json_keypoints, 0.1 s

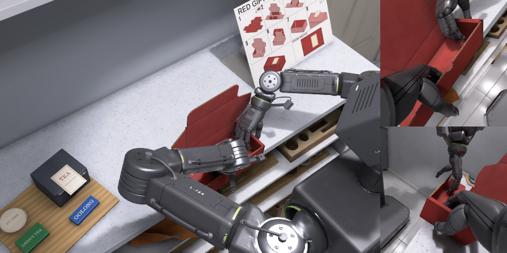R 450 -104 889, -27 8 -96, -8 99 10, 24, tips 13 21 104, 18 58 106, 3 57 105, -11 58 102, -23 60 92. L 393 44 885, -27 6 -96, -94 21 28, 70, tips 13 2 105, 18 -81 105, 4 -81 105, -10 -81 102, -23 -81 89. Base. Camera -92 536 2021, 49 -36 -79, -59 -81 1
{"right": {"points": [482.0, -113.6, 1004.3, 451.6, -126.0, 886.8, 448.2, -82.1, 891.3], "thumb": [12.7, 21.0, 104.4], "index": [18.1, 58.2, 105.7], "middle": [2.9, 57.4, 105.1], "ring": [-11.1, 58.1, 102.4], "little": [-22.9, 60.1, 92.0]}, "left": {"points": [426.1, 37.3, 1000.5, 351.2, 54.0, 897.7, 435.5, 34.8, 872.7], "thumb": [12.6, 1.9, 104.7], "index": [17.8, -80.7, 105.1], "middle": [3.6, -80.8, 105.0], "ring": [-10.3, -81.5, 102.1], "little": [-23.3, -81.4, 89.2]}, "base": [0.0, 0.0, 0.000]}

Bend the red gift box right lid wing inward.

{"right": {"points": [467.4, -124.5, 1048.4, 446.9, -129.8, 928.2, 449.6, -85.8, 934.0], "thumb": [12.7, 21.2, 104.4], "index": [18.1, 58.4, 105.7], "middle": [3.0, 57.5, 105.1], "ring": [-11.0, 58.2, 102.3], "little": [-22.8, 60.3, 92.0]}, "left": {"points": [438.9, 37.3, 984.9, 364.8, 56.4, 882.1, 448.2, 34.4, 857.2], "thumb": [12.2, 1.8, 104.2], "index": [17.8, -81.1, 105.1], "middle": [3.5, -81.2, 105.0], "ring": [-10.4, -81.5, 102.1], "little": [-23.4, -81.9, 89.2]}}
